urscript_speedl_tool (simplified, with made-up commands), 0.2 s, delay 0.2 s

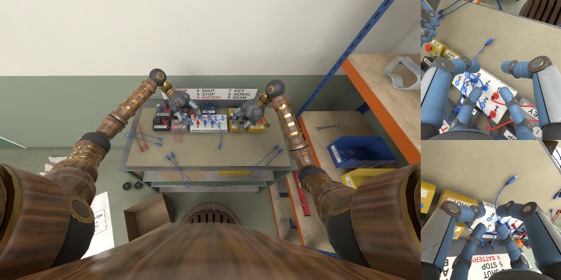R 178 728 532, -40 92 1, -90 -39 21, 34, tips 0 -27 179, 27 0 179, 0 27 179, -27 0 179. L -97 706 553, 57 77 -29, -37 -7 -93, 58, tips 0 39 179, 39 0 179, 0 -39 179, -39 0 179. Base. Head 0 60. Camera 919, 0 87 50, 100 0 0

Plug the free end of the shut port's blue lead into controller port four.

right: speedl(in_tool([0.132, 0.224, 0.129, 0.58, 0.06, -0.88]), a=5)
right: rq_move(211)
right: set_thumb([0.000, 0.000, 0.000])
right: set_index([0.000, 0.000, 0.000])
right: set_middle([0.000, 0.000, 0.000])
right: set_ring([0.000, 0.000, 0.000])
left: speedl(in_tool([-0.023, 0.027, -0.025, 0.02, 0.07, 0.10]), a=5)
left: rq_move(179)
left: set_thumb([0.000, 0.000, 0.000])
left: set_index([0.000, 0.000, 0.000])
left: set_middle([0.000, 0.000, 0.000])
left: set_ring([0.000, 0.000, 0.000])
set_base([0.000, 0.000, 0.00])
set_head([0.00, 0.00])
